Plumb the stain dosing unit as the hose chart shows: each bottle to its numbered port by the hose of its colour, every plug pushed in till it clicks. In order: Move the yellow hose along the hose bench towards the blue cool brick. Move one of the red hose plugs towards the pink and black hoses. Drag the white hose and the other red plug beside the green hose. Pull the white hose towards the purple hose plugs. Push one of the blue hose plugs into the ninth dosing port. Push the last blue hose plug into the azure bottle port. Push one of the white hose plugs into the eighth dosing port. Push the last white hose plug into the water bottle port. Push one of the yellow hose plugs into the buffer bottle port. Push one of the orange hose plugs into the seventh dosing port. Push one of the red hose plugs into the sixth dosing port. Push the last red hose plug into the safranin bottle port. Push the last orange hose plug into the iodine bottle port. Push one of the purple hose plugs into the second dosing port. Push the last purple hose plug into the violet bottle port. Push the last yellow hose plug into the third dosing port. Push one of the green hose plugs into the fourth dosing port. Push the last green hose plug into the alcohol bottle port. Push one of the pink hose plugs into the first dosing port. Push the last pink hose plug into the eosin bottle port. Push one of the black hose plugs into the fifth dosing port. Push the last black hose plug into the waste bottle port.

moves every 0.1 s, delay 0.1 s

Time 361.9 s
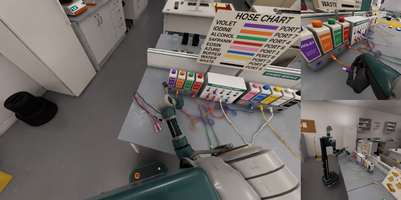C556 R540656353499588548600500502001t517535606i518558607m507545562r490543556l478542551e543635250 E485556

R479517543500525500500t503514492i502487493e457483561
R488519535500516500500t503515491i503486492
R497519525t503516491
R502513512i498486491
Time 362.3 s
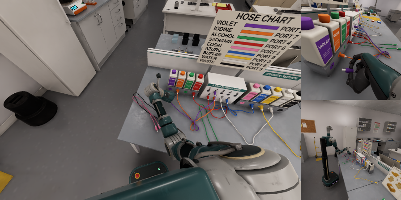C556 R534663369514588546596499472001t516535606i521557607m507545562r490543556l478542551e529630273 E485556

R502505503500500500500
Rt504514492i502487493
Rt503510495i500491496
Rt503507496i500494497
